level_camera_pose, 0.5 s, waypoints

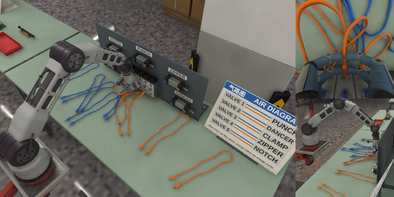R -131 1040 1020, 7 99 8, -76 0 65, 6, tips 18 -11 130, 18 10 130, -18 12 130, -18 -13 131. Base. Camera 1089, -2 74 67, 100 2 0
R467760505507599508424500565006t500500500i500500500m500500500r500500500 B500500500

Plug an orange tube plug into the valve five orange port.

R464755501507600507431499573015t500495502i500505501m500504501r500497500 B501500500
